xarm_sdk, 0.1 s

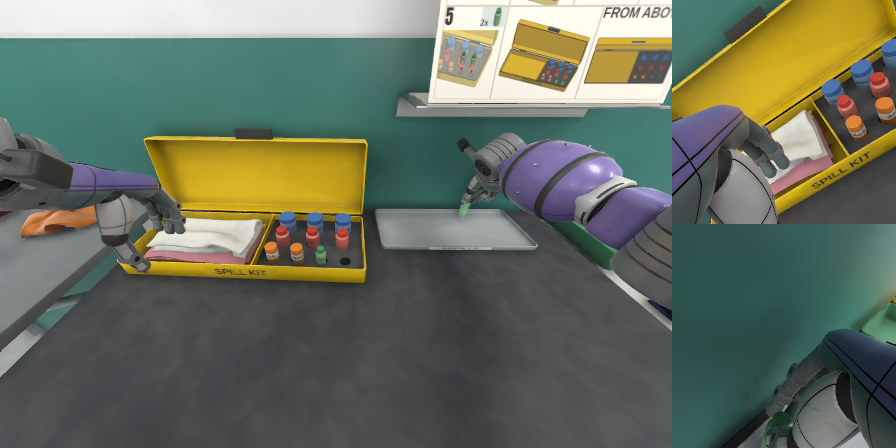R 756 -388 68, 34 14 -93, 41 -91 1, 9, tips 15 33 124, 24 55 125, 6 59 125, -10 41 60. L 434 253 192, 0 0 -100, -100 1 0, 60, tips 15 -9 124, 21 -84 125, 4 -84 125, -13 -85 121. Base. Head 0 38. Camera 197 0 412, 79 0 -62, 0 -100 0
right.set_servo_cartesian([755.6, -388.1, 67.8, 179.4, -21.9, 24.5])
right.set_gripper_position(80)
right.move_thumb(14.7, 32.8, 124.0)
right.move_index(23.6, 54.9, 125.4)
right.move_middle(6.0, 58.8, 124.9)
right.move_ring(-9.8, 41.4, 60.0)
left.set_servo_cartesian([434.2, 252.5, 192.5, -179.9, -0.1, -90.8])
left.set_gripper_position(529)
left.move_thumb(15.0, -9.5, 123.9)
left.move_index(20.9, -84.2, 125.3)
left.move_middle(4.1, -84.4, 125.4)
left.move_ring(-12.7, -85.1, 121.4)
base.move(0.0, 0.0, 0.0)
head.move(-0.1, 38.0)

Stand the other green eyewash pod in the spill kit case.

right.set_servo_cartesian([754.6, -388.1, 72.8, 179.4, -21.9, 24.5])
right.set_gripper_position(0)
right.move_thumb(15.1, 36.9, 122.6)
right.move_index(22.9, 52.2, 124.4)
right.move_middle(5.9, 56.7, 124.1)
right.move_ring(-9.8, 41.4, 59.9)
left.set_gripper_position(532)
left.move_thumb(15.1, -9.3, 123.9)
left.move_index(20.9, -84.3, 125.3)
left.move_middle(4.1, -84.5, 125.4)
left.move_ring(-12.7, -85.2, 121.4)
